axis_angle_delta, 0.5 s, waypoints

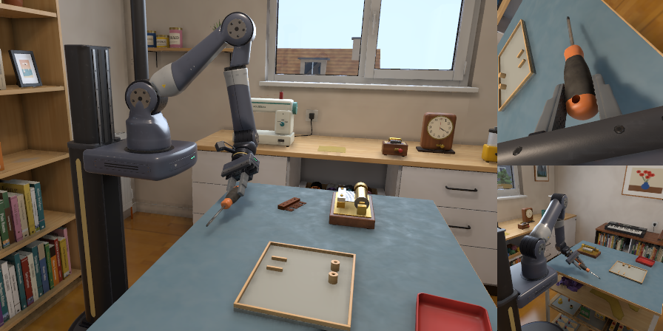R 414 -112 64, 14 -82 -55, -87 16 -47, 33. Base. Camera 779 -1085 422, -31 92 -26, 95 32 2

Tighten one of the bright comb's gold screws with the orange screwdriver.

position: -0.6 -2.0 6.1; rotation: 0.26 -0.81 -0.52 60.8; gripper: 2.7
base: 0.0 0.0 0.0
